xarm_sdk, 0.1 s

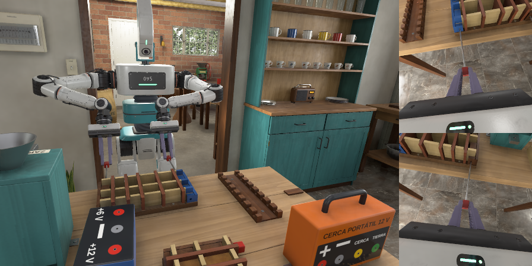R 531 -233 39, 57 0 -82, 0 -100 0, 19. L 531 32 38, 58 0 -82, -1 -100 0, 19. Base. Camera 1539 -187 486, -89 33 -31, 33 94 4
right.set_servo_cartesian([531.2, -233.3, 38.5, 179.9, -34.8, 0.2])
right.set_gripper_position(126)
left.set_servo_cartesian([530.6, 32.0, 38.0, -179.8, -35.2, -0.5])
left.set_gripper_position(126)
base.move(0.0, 0.0, 0.0)

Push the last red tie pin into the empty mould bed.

right.set_servo_cartesian([561.5, -233.5, 38.5, 179.9, -35.0, 0.3])
right.set_gripper_position(1)
left.set_servo_cartesian([561.5, 32.5, 37.9, -180.0, -35.8, -0.5])
left.set_gripper_position(0)
base.move(0.1, 0.0, 0.0)
